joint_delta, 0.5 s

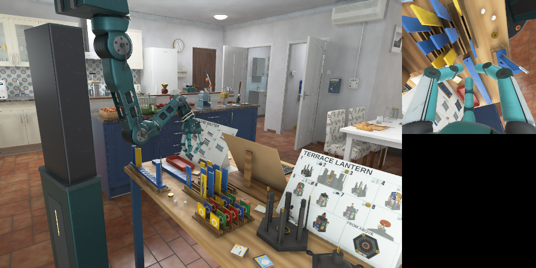R joints 1 7 115 -36 -100 -128, 422 -69 212, -1 1 -100, -40 91 1, 26, tips 0 -21 152, 19 11 153, -18 11 152. Torso joints 837. Base. Camera -419 -825 589, 75 62 -25, 64 -77 2

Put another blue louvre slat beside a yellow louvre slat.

R625523404520589508501t500500501i500500500m500500500 B500500500
